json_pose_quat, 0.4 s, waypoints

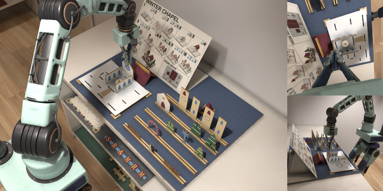R 559 253 963, 0 0 -100, -100 1 0, 3. Base. Camera -45 -543 1914, 42 48 -77, 75 -66 0
{"arm": {"position": [0.559, 0.253, 0.963], "rotation": [0.001, -0.704, 0.710, 0.001], "gripper": 0.003}, "base": [0.000, 0.000, 0.000]}

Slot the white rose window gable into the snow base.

{"arm": {"position": [0.552, 0.252, 0.959], "rotation": [-0.004, -0.707, 0.707, 0.001], "gripper": 0.000}}
